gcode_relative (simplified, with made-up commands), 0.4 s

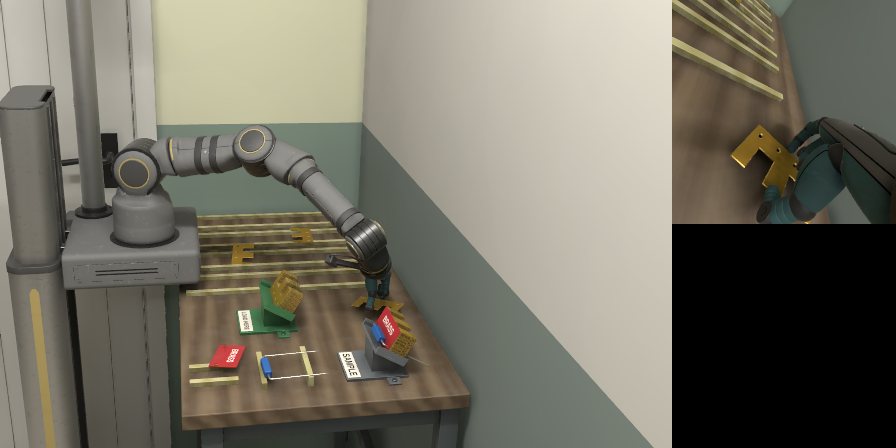R 536 -224 864, 0 -1 -100, 60 80 -1, 29, tips 13 12 91, 13 69 91, 6 37 53. Base. Camera 139 -1703 1626, 19 92 -36, 98 -19 3

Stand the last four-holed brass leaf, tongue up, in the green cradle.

G91 G1 X0.2 Y0.1 Z5.4 A0.0 B0.0 C0.0 S13.6
